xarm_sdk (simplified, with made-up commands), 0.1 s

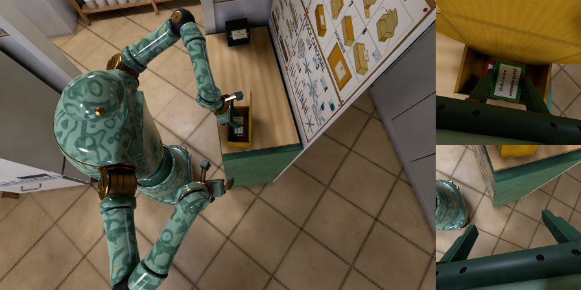R 426 -255 141, 29 35 -89, 96 -12 27, 110. L 545 4 108, 49 -8 -87, -18 -98 -1, 48. Base. Camera 469 -402 911, -2 35 -93, 99 -12 -7
right.set_servo_cartesian([426.0, -255.0, 141.0, 163.3, -21.9, 89.3])
right.set_gripper_position(849)
left.set_servo_cartesian([545.0, 3.9, 107.7, -179.4, -29.8, -10.6])
left.set_gripper_position(371)
base.move(0.0, 0.0, 0.0)

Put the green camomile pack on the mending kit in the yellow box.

right.set_servo_cartesian([425.7, -254.0, 141.4, 163.2, -21.9, 89.3])
left.set_servo_cartesian([544.7, 4.7, 107.8, -179.8, -29.9, -10.7])
left.set_gripper_position(327)
